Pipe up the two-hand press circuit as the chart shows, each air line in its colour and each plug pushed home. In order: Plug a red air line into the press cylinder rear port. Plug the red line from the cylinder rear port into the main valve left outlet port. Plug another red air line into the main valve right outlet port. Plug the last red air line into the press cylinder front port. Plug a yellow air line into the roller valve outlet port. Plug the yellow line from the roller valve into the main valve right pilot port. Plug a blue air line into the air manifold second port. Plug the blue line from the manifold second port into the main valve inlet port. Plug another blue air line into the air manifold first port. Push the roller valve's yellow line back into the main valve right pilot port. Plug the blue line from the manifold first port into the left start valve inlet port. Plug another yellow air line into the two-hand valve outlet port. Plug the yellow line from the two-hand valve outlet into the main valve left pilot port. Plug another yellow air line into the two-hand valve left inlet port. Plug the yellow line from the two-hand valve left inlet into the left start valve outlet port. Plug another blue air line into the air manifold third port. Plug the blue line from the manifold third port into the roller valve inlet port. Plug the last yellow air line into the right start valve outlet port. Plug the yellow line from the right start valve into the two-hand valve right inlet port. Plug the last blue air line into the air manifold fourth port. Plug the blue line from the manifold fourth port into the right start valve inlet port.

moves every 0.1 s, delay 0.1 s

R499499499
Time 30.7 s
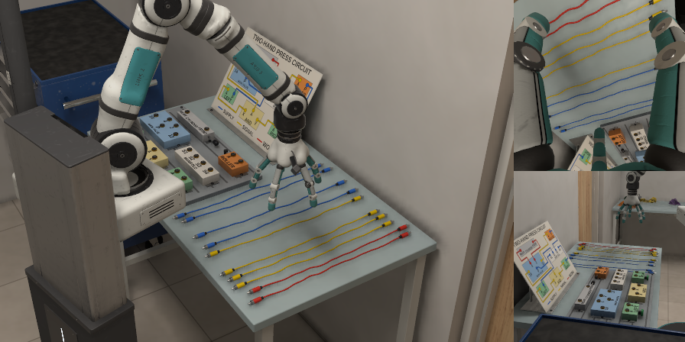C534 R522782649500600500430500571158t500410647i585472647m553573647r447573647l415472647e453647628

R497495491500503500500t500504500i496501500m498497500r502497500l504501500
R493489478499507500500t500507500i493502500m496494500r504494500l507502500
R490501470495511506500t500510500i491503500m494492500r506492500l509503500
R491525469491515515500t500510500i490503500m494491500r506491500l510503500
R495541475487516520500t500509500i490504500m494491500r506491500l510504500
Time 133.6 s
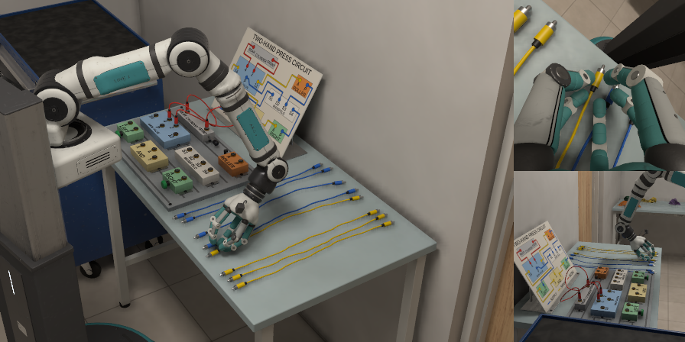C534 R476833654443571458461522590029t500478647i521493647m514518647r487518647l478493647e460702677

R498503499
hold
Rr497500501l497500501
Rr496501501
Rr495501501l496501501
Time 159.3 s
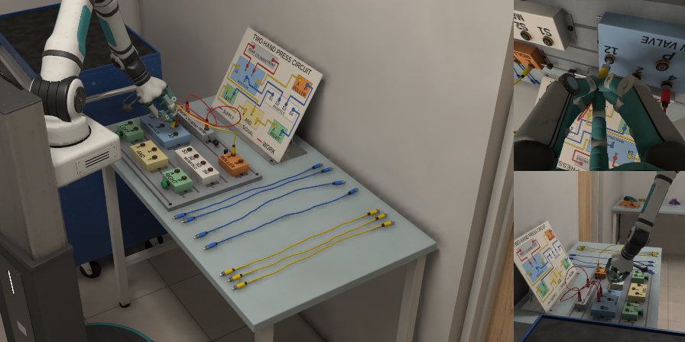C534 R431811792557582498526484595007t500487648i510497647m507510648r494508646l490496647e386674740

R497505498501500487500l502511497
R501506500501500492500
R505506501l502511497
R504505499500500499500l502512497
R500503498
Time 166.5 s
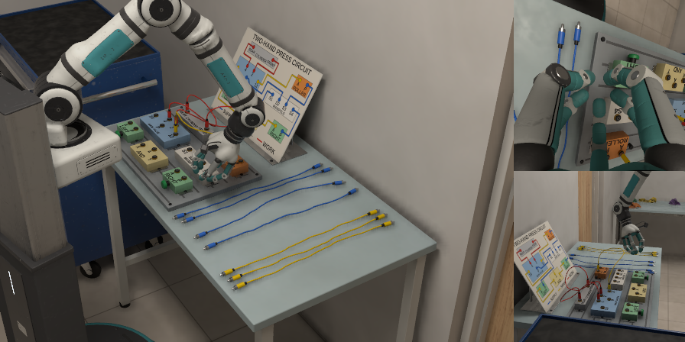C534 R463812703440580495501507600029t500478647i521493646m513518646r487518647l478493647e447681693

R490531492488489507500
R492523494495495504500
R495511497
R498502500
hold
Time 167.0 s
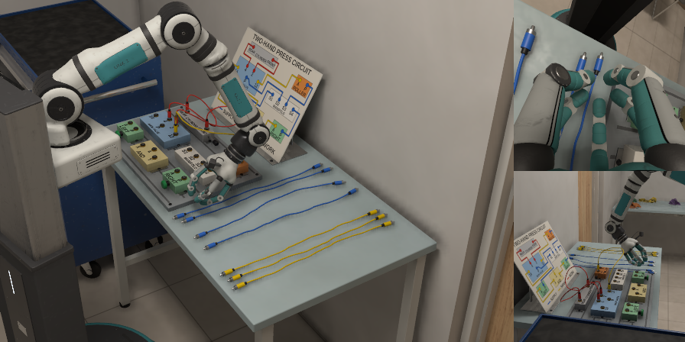C534 R459824699434571474485522596029t500478647i521493646m513518646r487518647l478493647e452692698

R499499501500500500500
hold
hold
R500500499
R499500499
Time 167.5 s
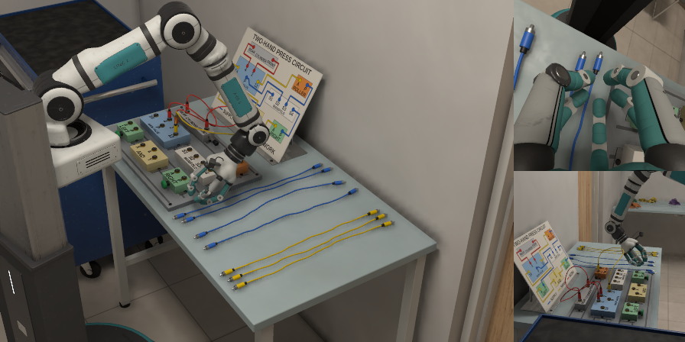C534 R459824699434570474485522596029t500478647i521493646m513518646r487518647l478493647e452692698

R493505497500499500500
R485511496500497500500
R481514495500496499500
R482513494500496499500
R486513494
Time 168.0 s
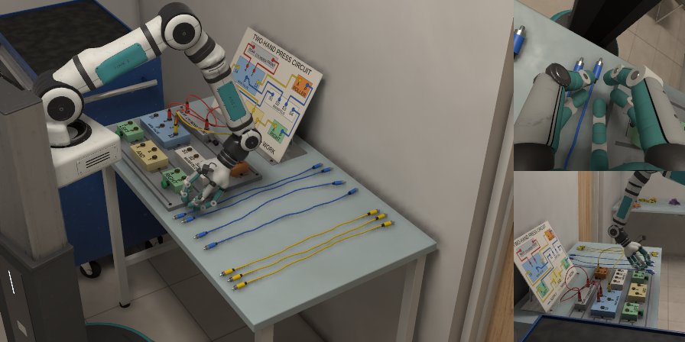C534 R452830697436571470480522596029t500478647i521493646m513518646r487518647l478493647e452693700

R490513496500499500500
R494510497
R496507498
Rl499500500
hold
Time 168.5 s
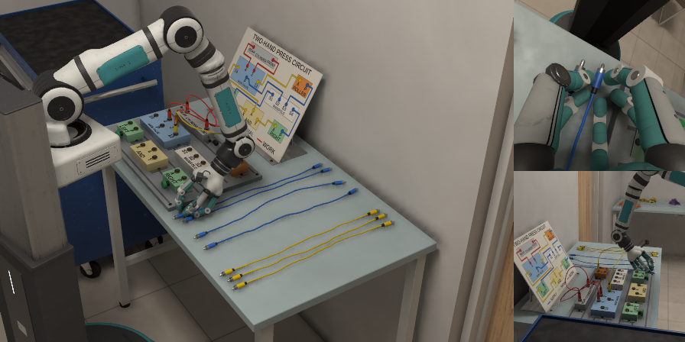C534 R450834696436571470479522595027t500478647i521493646m513518646r489517646l482493646e453696701

Rr497502501l496501501
Rr496502501l495501501
Rr496503501l494501502
Rr495503502
R498502499t500502500i498501500m499499500r498500502l497501502
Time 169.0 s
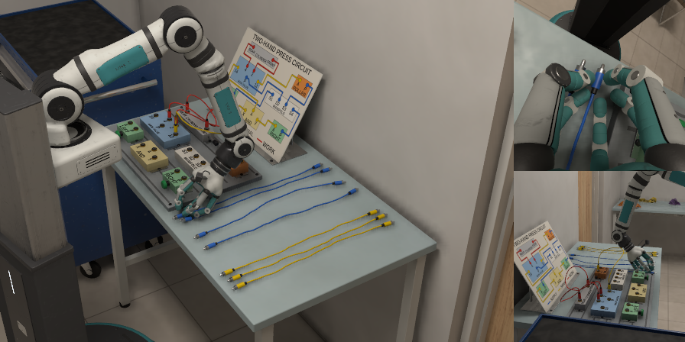C534 R450834696437571470479522595027t500478647i521493646m513518646r489517645l481493645e453696701

R499503499t500505500i495502500m497496500r501497501l502502501
R500504499t500509500i492503500m495493500r503494501l506503501
Rt500510500i490503500m494491500r504493501l508504501
R499503500t500505498i493502497m496494497r502495498l504504498
R500503500t500514492i480506488m488484488r510484489l517508489
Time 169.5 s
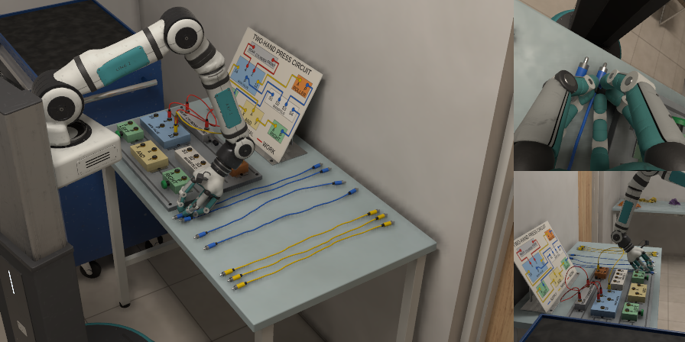C534 R450835696436571470479522595010t500487647i512496647m508511647r494510646l489494646e453697701

R500502500t500512494i484505491m490487491r508487492l514507491
R500502500t500507497i492503496m495494496r504493496l507505496
R501502501t500504498i496502498m497497498r502495498l504504498
Rt500501501i501500502m501501502r497503502l496501502
Rt500504498i496502498m497496498r502496498l504504498
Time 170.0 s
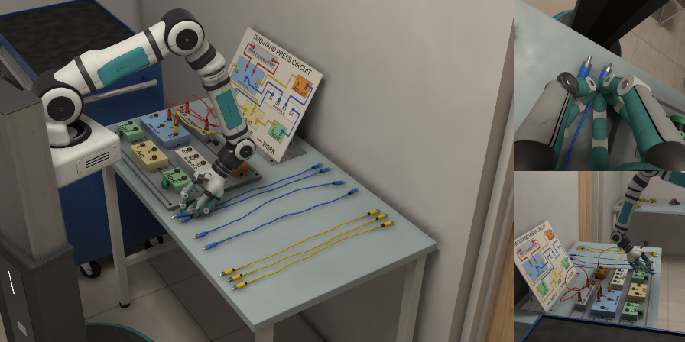C534 R451836696436571470480522595007t500487647i509497645m507509645r495508645l491494645e453698701

R500502500t500506497i494502497l505504497
R500501500t500507496i492503495m495494496r503494497l506505496
R500495500i493502496
R499487500
R499473500
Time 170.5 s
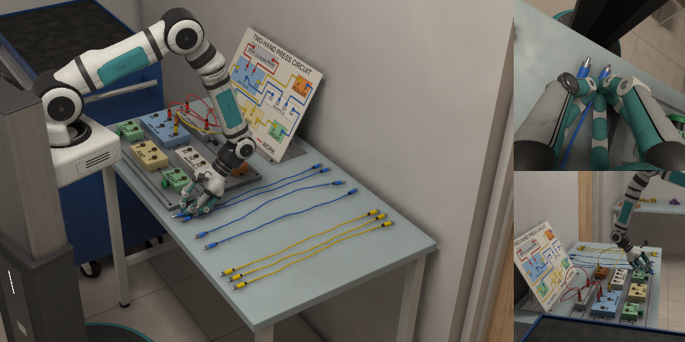C534 R451833696436571470480522595006t500488647i509497645m507509646r494509646l491495646e452695701

R499465499t500502500i501500501m500500501r498501501l498501501
R499476499t500503498i497501498m498497498r502497498l503503498
Rt500506497i494502496m496494496r504494496l507504496
R500499500t500502499i500500501m499498500r501499500l501502500
Rt500505498i496501498m497495497r503496497l505503497
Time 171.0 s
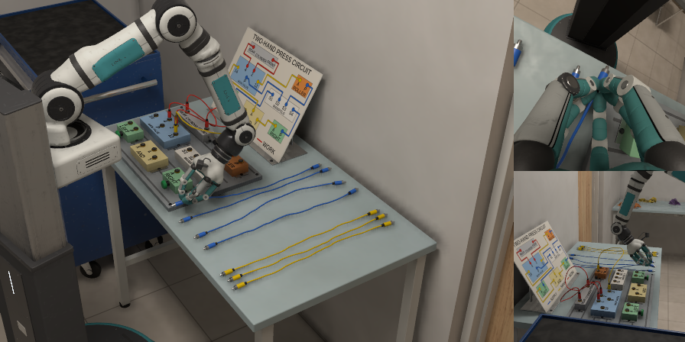C534 R451824696436571470479522595007t500488647i509497646m507510646r494510646l490495646e449688700

Rt500506497i494502497m495493496r504494496l507504496
Rt500508496i492503495m494492495r505492495l509504495
R499500499t500506497i493502496m495493496r504493496l507504496
Rt500506497
R499500500
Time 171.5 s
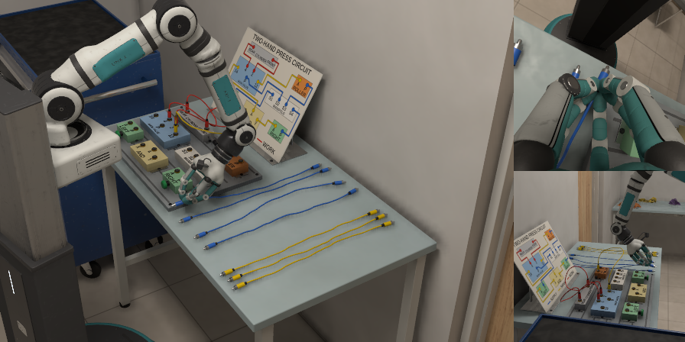C534 R451824696436571470479522595006t500489647i508497646m506509647r494509646l490496646e449688700

hold
Rt500501500i501500501m500499500r500499501l500501500
R499499499r500498501l500502500
R498488498499500498500
R496471498497500494500l502503499
R493458497493501488500
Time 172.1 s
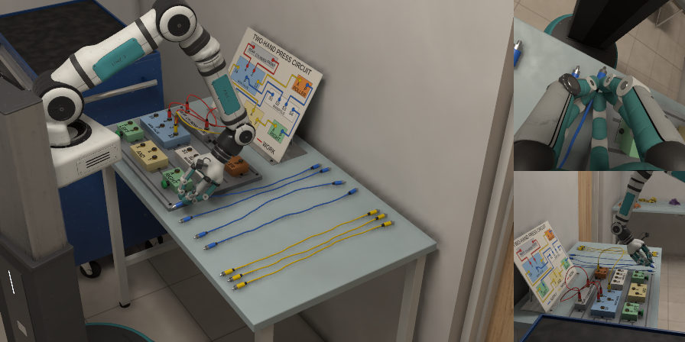C534 R450820696438572469480524595009t500488648i510497647m507510647r493510648l488495648e445682699

R492452497488502482500r502496498l503503499
R493451499486503477500
R493453502488502474500r503495497l504504498
R493456507490502473500
R494463521493500470500
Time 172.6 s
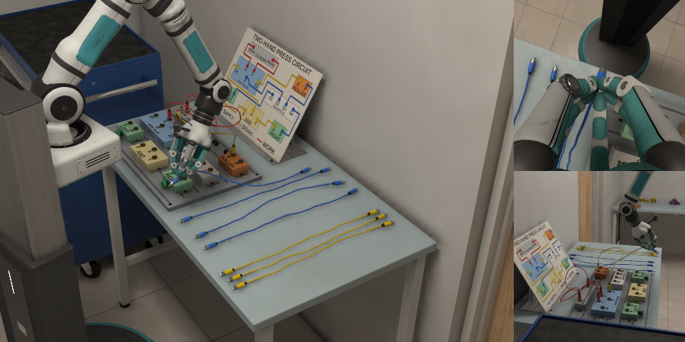C534 R447795696469583455499547588009t500488648i510497647m507510648r493510648l489496648e417655697

R496472536496497468500r502494496l504504497
R498484546500497469500
R500495550504499470500r502493496
R501499552509502472500
R501500552513503474500l504504497
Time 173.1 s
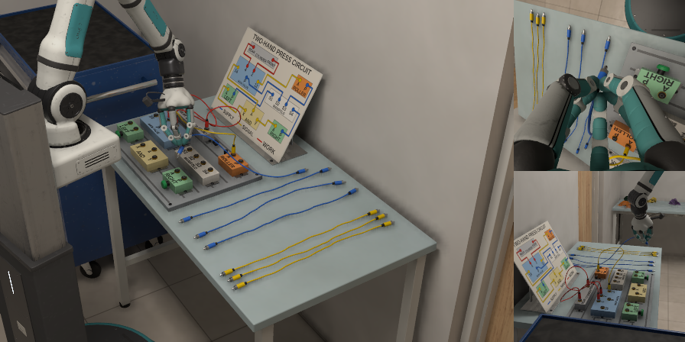C534 R448785719521586454524541588008t500488648i510497647m508510648r494510647l490496647e397649701

R502504551516505477500r502492496
R502510551518507480500
R503522548518508484500l504505497
R503534543517509488500r502492496
R502540532514509492500r502491496
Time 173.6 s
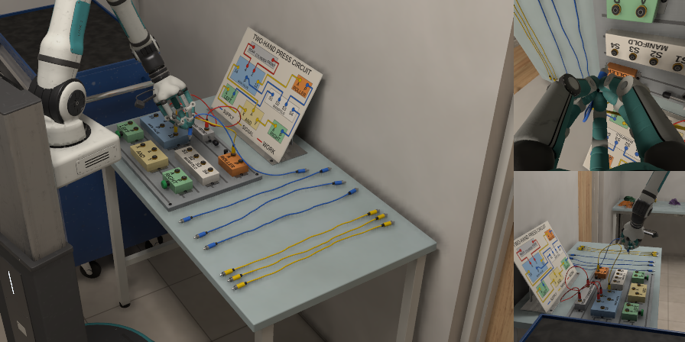C534 R449792748550583474544501590008t500488648i510497647m508510648r494510647l490496647e396656717

R502540522510508495500
R502534514r502491495l505505497
R501526510r502491495
R501515505501500500500l505506497
Rr502491495
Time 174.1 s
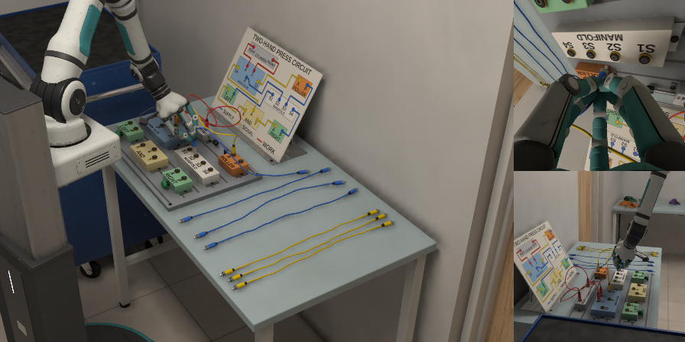C534 R450811759553582479552488585008t500488648i510497647m508510648r494509647l490496647e400668731

hold
R500499498r502490495
hold
hold
Rl505506497
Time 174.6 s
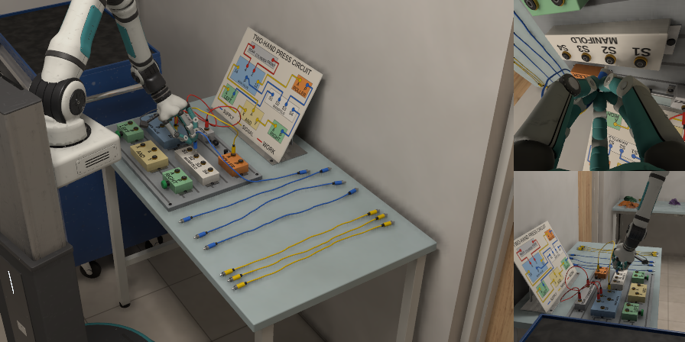C534 R450811759553582479552488585008t500488648i510497647m508510648r494509647l490496647e400668731

R501498499
Rr502489495l505507497
Rl505507496
Rr502489494
hold
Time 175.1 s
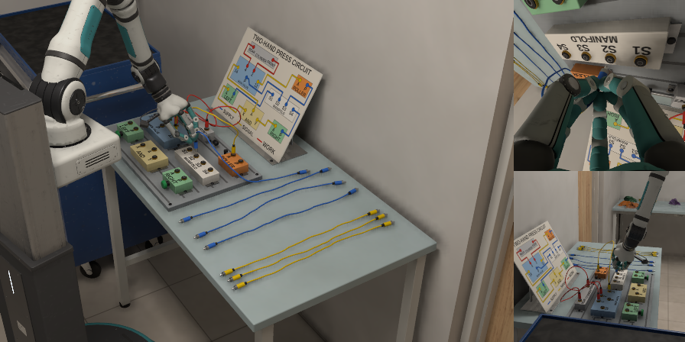C534 R451811759553582479552488585008t500488648i510497647m508510648r494509647l490496647e400668731

hold
hold
R499503497502498501500
R499507495504497502500
R502507496503498501500r501489494l505508496
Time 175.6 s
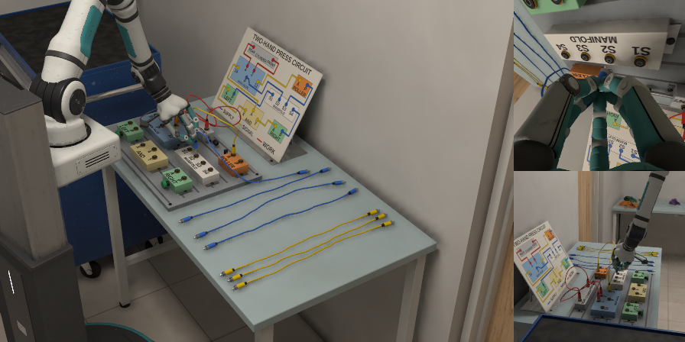C534 R450812759553583482550487585008t500488648i510497647m508510648r494509647l490496647e401668730

R505506499
R503506500r501488494
R500504499
R499503498
hold
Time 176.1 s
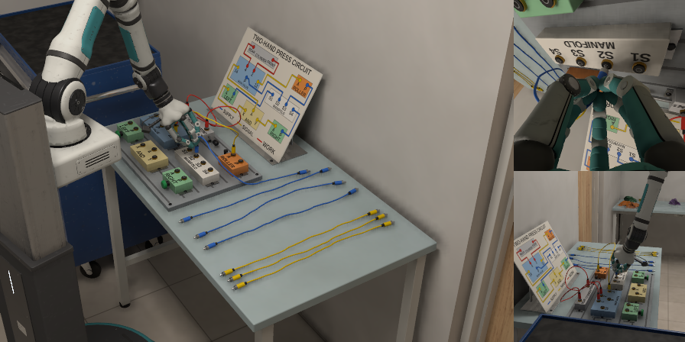C534 R451815759553583484549485586008t500488648i510497647m508510648r493509647l490496647e402669732

Rr502487493l506508495
Rr503487493
R499501498501500502500
R499500497502500506500
R500500497503500510500
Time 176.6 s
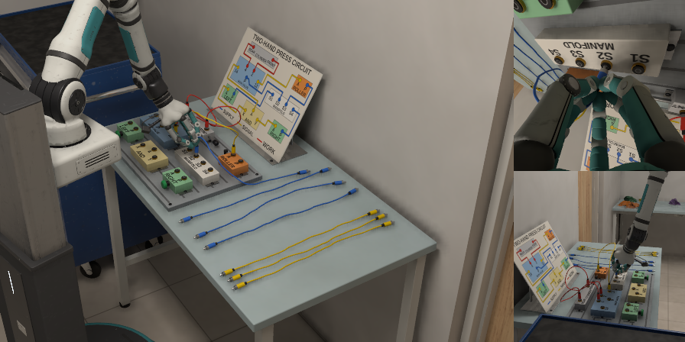C534 R451815759551584485549486586008t500488648i510497647m508510648r493509647l489496647e403669730

R501501497504500513500l507509495
R500501498504500513500
R500504498
R499507498501500503500
R499508498r504487493
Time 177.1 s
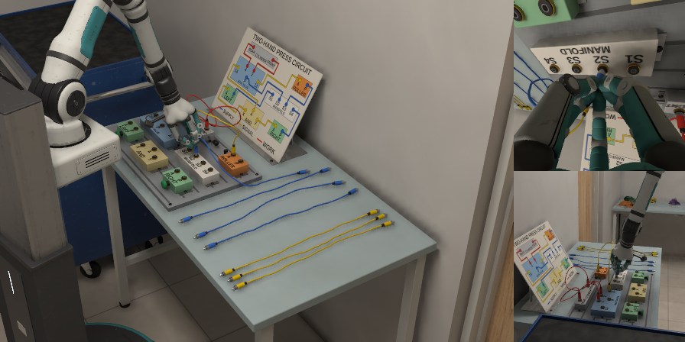C534 R451815759537592489552489585008t500488648i510497647m507510648r493509647l489496647e406666726

R499510497r504486493
R500509497
R499510497l508510495
hold
R500508497
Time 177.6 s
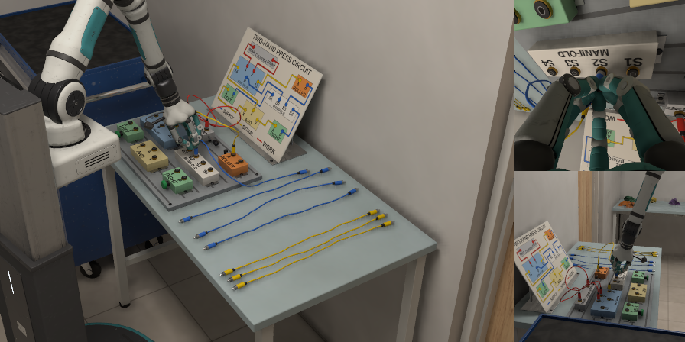C534 R451817759537592489552489585008t500488648i510497647m507510648r493509647l489496647e406667727

R500504497r504486492
R500500498r504486492
R500498498l509510494
R501497498r504486492
R500497498l508511494
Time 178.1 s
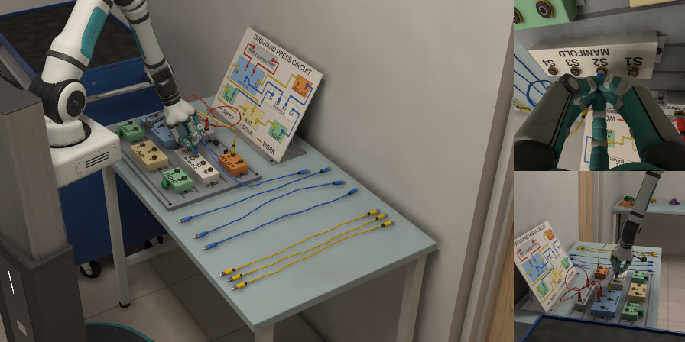C534 R451816759536593489552490585008t500488648i510497647m508510648r494509647l490496647e406666726

Rr504485492
R500498499
hold
R500499499t500501499i501500499m499499499r502487492l505510494
R500500499t500497499i504499499m501502499r500490492l501509494
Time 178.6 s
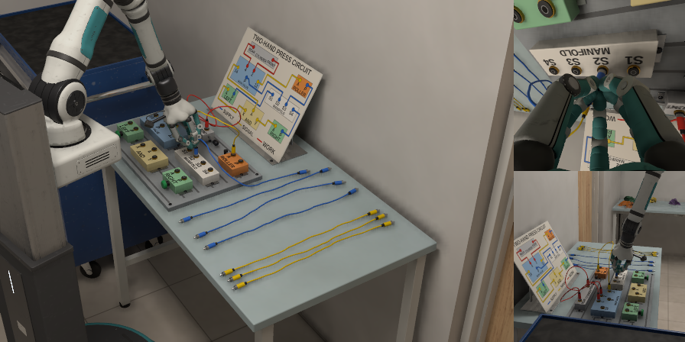C534 R451815759536593489552490585007t500488648i510497647m508510648r495508647l491496647e406666726

R500501499t500494499i507498500m503505499r497494493l496508495
R500501499t500491499i510497500m505508499r494499493l491506495
Rr493500495l490506497
Rr493501496l490505498
R499497498t500498500r494502498l492504499
